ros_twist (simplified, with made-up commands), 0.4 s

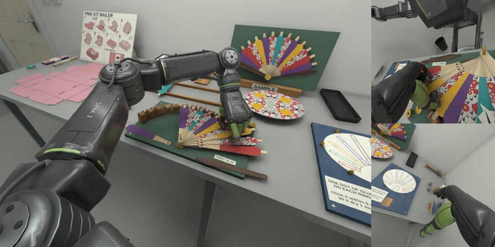R 441 -386 1162, 0 0 -100, 100 0 0, 96, tips 15 -12 123, 21 106 124, 4 106 125, -13 107 122, -28 104 102. L 472 161 889, -4 -3 -100, 65 76 -5, 21, tips 16 -21 106, 17 -72 107, 7 -43 74, -10 -40 66, -22 -39 60. Base. Head 35 40. Camera 91 48 1251, 63 45 -64, 58 -82 0

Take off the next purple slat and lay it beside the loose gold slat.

right_twist: {linear: {x: 0.000, y: 0.000, z: 0.000}, angular: {x: 0.00, y: 0.00, z: 0.00}}
right_gripper: {position: 0.096}
right_thumb: {thumb_x: 0.000, thumb_y: 0.000, thumb_z: 0.000}
right_index: {index_x: 0.000, index_y: 0.000, index_z: 0.000}
right_middle: {middle_x: 0.000, middle_y: 0.000, middle_z: 0.000}
right_ring: {ring_x: 0.000, ring_y: 0.000, ring_z: 0.000}
right_little: {little_x: 0.000, little_y: 0.000, little_z: 0.000}
left_twist: {linear: {x: -0.001, y: 0.002, z: 0.035}, angular: {x: 0.00, y: 0.00, z: 0.02}}
left_gripper: {position: 0.021}
left_thumb: {thumb_x: 0.000, thumb_y: 0.000, thumb_z: 0.000}
left_index: {index_x: 0.000, index_y: 0.000, index_z: 0.000}
left_middle: {middle_x: -0.003, middle_y: 0.000, middle_z: 0.002}
left_ring: {ring_x: 0.000, ring_y: 0.000, ring_z: 0.000}
left_little: {little_x: 0.000, little_y: 0.000, little_z: 0.000}
cmd_vel: {linear: {x: 0.000, y: 0.000}, angular: {z: 0.000}}
head: {pan: 0.00, tilt: 0.00}
